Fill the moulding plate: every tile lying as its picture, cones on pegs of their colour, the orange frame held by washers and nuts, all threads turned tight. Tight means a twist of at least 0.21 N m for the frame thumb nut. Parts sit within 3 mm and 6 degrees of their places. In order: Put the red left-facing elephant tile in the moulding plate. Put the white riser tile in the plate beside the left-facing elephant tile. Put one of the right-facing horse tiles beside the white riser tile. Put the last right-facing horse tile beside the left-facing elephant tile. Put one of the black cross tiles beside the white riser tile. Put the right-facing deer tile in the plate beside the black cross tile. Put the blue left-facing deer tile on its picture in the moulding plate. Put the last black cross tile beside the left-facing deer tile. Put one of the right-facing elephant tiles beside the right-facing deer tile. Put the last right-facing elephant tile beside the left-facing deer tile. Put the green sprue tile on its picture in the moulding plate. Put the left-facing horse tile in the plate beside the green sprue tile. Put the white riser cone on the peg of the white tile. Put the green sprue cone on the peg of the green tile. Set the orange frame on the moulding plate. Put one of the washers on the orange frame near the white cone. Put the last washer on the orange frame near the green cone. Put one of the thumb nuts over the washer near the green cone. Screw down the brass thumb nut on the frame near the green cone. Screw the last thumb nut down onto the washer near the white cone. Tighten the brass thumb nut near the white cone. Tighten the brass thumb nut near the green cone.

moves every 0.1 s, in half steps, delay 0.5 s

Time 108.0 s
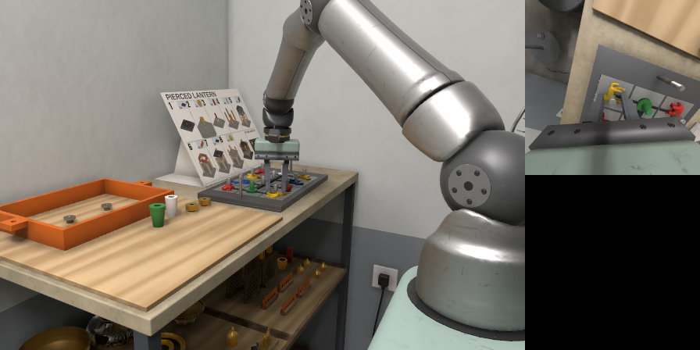C514 R510576512500600500400500505050e527474434

R406476443481568506500
R396492436481574509500
R396498436482576512500
R393500436485576514500e469492461
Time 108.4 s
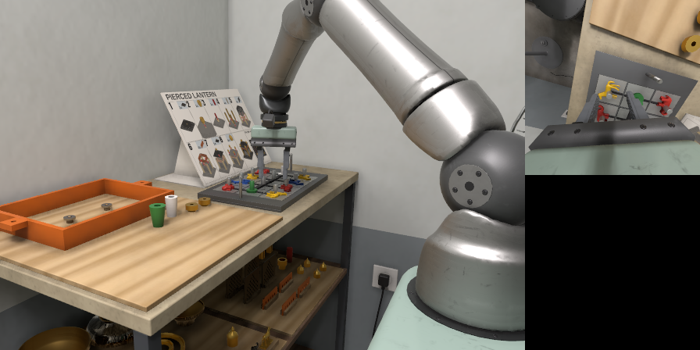C514 R505564508499600496402499518050e526471430

R395500438487578518500e470484452
R395498438489578519500e478478448
R400498441492572519500
R408498447494566518500
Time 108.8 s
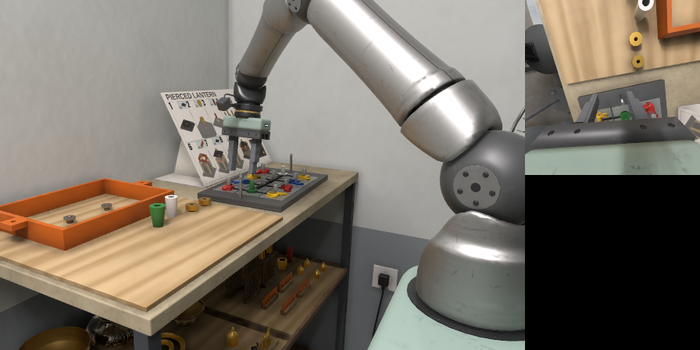C514 R483561495487598486426500567050e519470424

R431504459498552513500
R465512477500528507500
R486516492499510504500
R496518499
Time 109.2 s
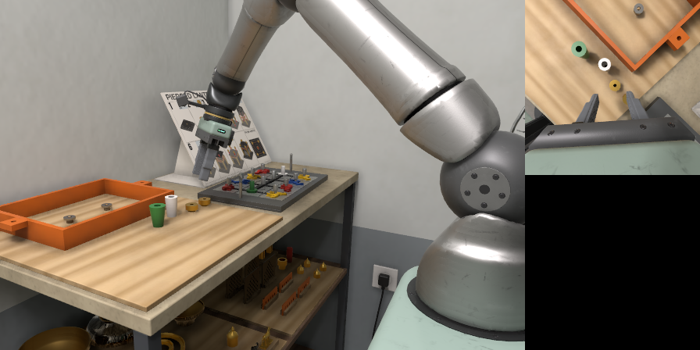C514 R459561481467594492476500597050e514466412

R500516500500500500500
R500508500
R500502500
hold
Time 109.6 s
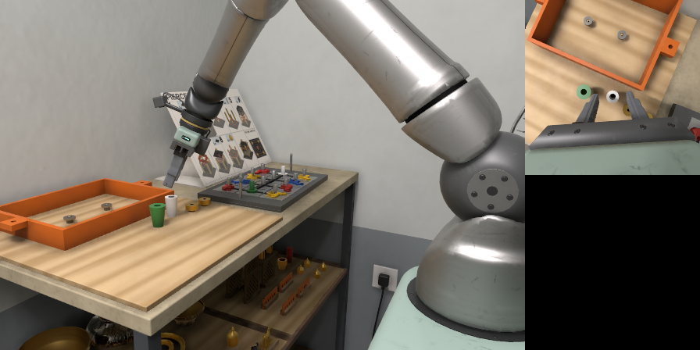C514 R449563475459591500501500600050e511464406

hold
hold
R500506500
R498514499
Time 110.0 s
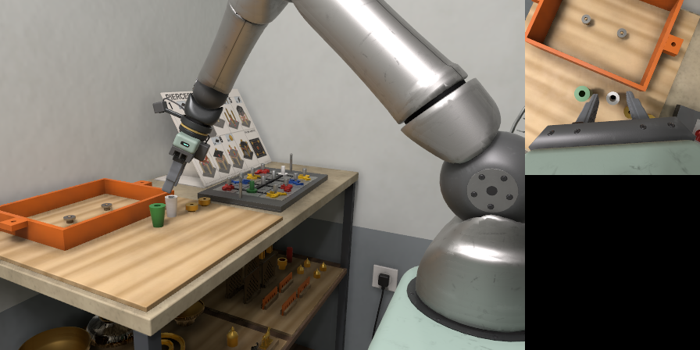C514 R449565475459591500501500600050e511465407

R498526499
R500534500
R502530501
R500518500500500500460
R498508499500500500460
R500502500502500501467
hold
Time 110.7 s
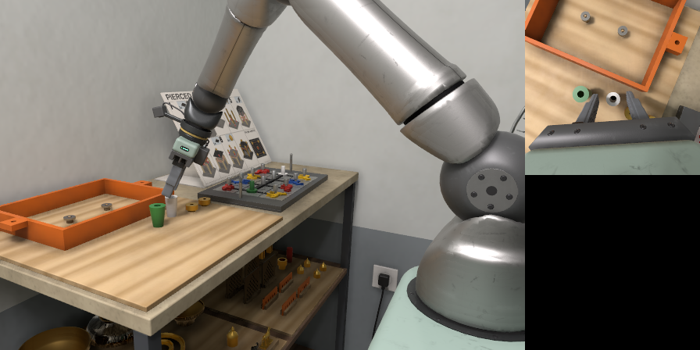C514 R449570475459591500501500600050e510467408

R500500500
R500490500
R502476504500502500500
R513458516500506500500
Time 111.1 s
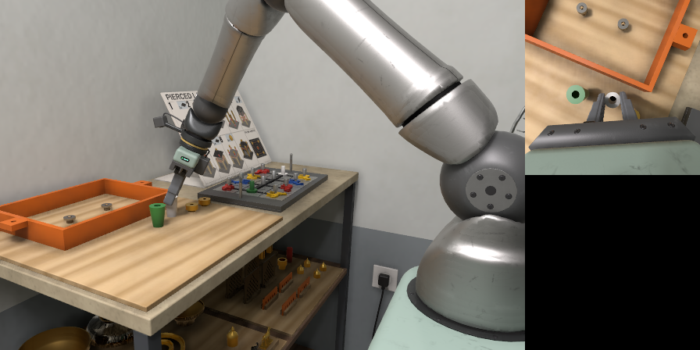C514 R449573475459591500501500600026e509468409

R526450536498512499500
R547462565498520499500
R564482590500528500500
R571492600500532500500
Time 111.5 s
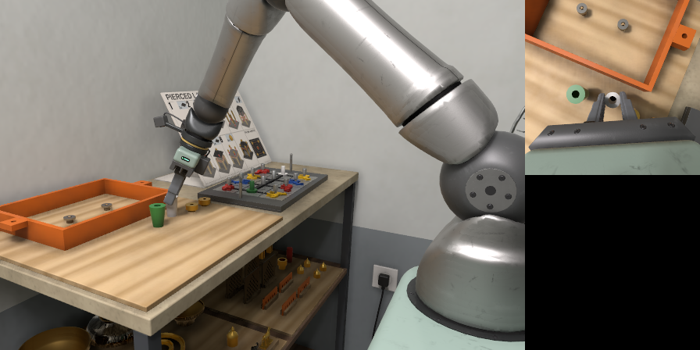C514 R449571475459591501501500600026e510467408

R574494599500532500500
R574496599502532501500
R575496602502534501500
R573494601501534498500
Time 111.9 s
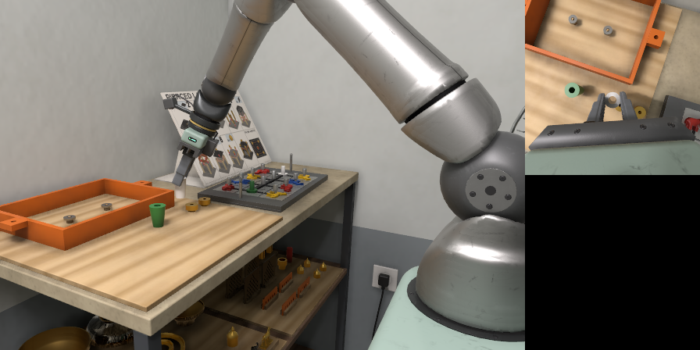C514 R457563486460591505514500599026e513466411

R575496602501532498500
R574496599500532500500e510542551
R576496600500532500500
R573496601502532501500
